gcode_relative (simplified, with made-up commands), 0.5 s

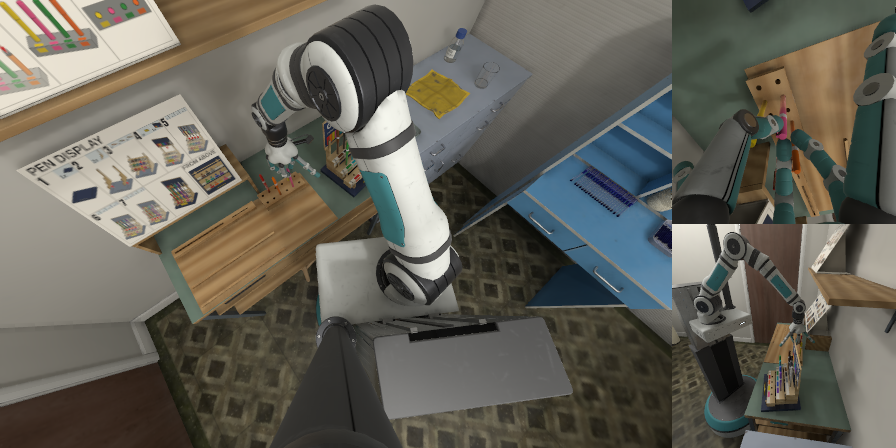R 500 305 1009, 0 0 -100, -76 65 0, 15, tips 0 -15 146, 111 -36 131, 9 13 147, -9 13 146, -112 -37 130. Base. Camera -2 183 1705, 36 -4 -93, -11 -99 0

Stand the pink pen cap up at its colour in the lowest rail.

G91 G1 X0.0 Y0.3 Z-0.4 A0.0 B0.0 C0.0 S5.1
M100 (thumb) 0.0 5.8 0.1
M100 (middle) -4.2 -5.7 -0.4
M100 (ring) 3.6 -4.2 0.1
